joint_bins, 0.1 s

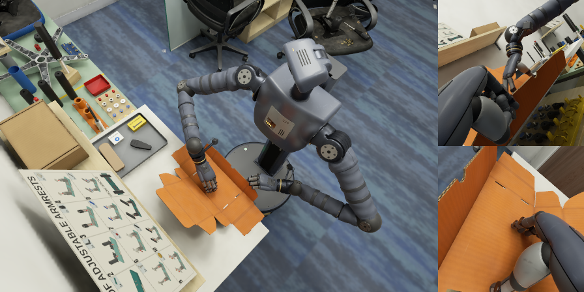R joints 42 48 -64 114 73 -55 -26, 414 -94 755, 1 2 -100, 17 98 2, 96, tips 16 -9 123, 21 105 125, 4 106 125, -13 107 122, -28 105 102. L joints 21 65 -90 134 -90 -30 119, 290 52 796, 43 -59 -68, -40 55 -73, 0, tips 21 -44 80, 17 -48 125, 6 -43 75, -10 -40 66, -22 -39 60. Torso joints 621. Base. Camera 763 205 2015, -36 -28 -89, -71 70 7

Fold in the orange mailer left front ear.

128 128 128 128 128 128 128 254 128 128 128 128 128 128 128 128 128 128 128 128 128 128 128 132 133 127 134 164 133 97 0 128 128 128 128 128 128 128 128 128 128 128 128 128 128 128 128 128 128 128
